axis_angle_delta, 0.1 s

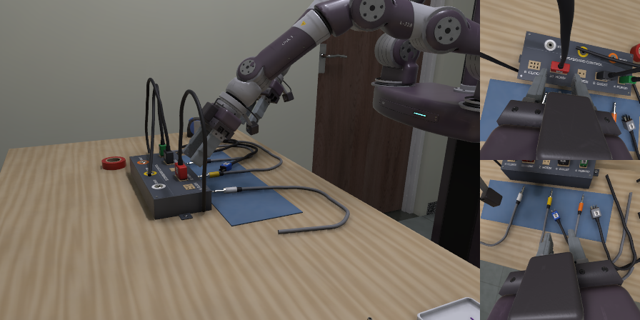R 553 -110 122, 55 32 -77, 50 -87 0, 32. L 727 81 91, 64 10 -76, 16 -99 1, 50. Camera 839 950 366, -23 -92 -31, -97 24 1

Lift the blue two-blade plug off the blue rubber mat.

right position: 4.1 3.3 -1.2; rotation: 0.03 -0.02 1.00 8.1
left position: -4.0 -0.6 2.2; rotation: 0.19 0.96 0.18 0.4
